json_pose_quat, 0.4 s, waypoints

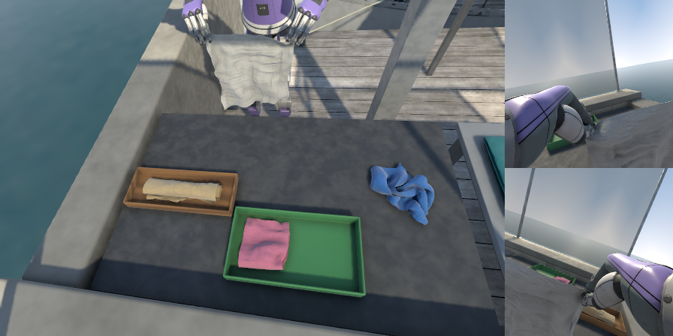R 533 -103 1155, 42 32 -85, 89 0 45, 0, tips 14 42 125, 20 51 126, 4 49 125, -12 47 122. L 533 161 1155, 40 -48 -78, -89 -1 -45, 0, tips 14 -46 122, 19 -54 125, 5 -55 124, -13 -50 122. Base. Camera 1300 208 1647, -51 -17 -85, -15 98 -11
{"right": {"position": [0.533, -0.103, 1.155], "rotation": [0.050, 0.653, 0.706, 0.271], "gripper": 0.000, "thumb": [0.014, 0.042, 0.125], "index": [0.020, 0.051, 0.126], "middle": [0.004, 0.049, 0.125], "ring": [-0.012, 0.047, 0.122]}, "left": {"position": [0.533, 0.161, 1.155], "rotation": [0.014, 0.628, -0.704, 0.330], "gripper": 0.000, "thumb": [0.014, -0.046, 0.122], "index": [0.019, -0.054, 0.125], "middle": [0.005, -0.055, 0.124], "ring": [-0.013, -0.050, 0.122]}, "base": [0.000, 0.000, 0.000]}

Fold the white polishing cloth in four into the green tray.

{"right": {"position": [0.498, -0.104, 1.113], "rotation": [-0.008, 0.669, 0.709, 0.222], "thumb": [0.018, 0.070, 0.112], "index": [0.019, 0.033, 0.117], "middle": [0.005, 0.042, 0.121], "ring": [-0.012, 0.048, 0.122]}, "left": {"position": [0.498, 0.161, 1.112], "rotation": [0.060, 0.656, -0.703, 0.269], "thumb": [0.018, -0.063, 0.114], "index": [0.019, -0.040, 0.119], "middle": [0.004, -0.050, 0.122], "ring": [-0.013, -0.051, 0.122]}}
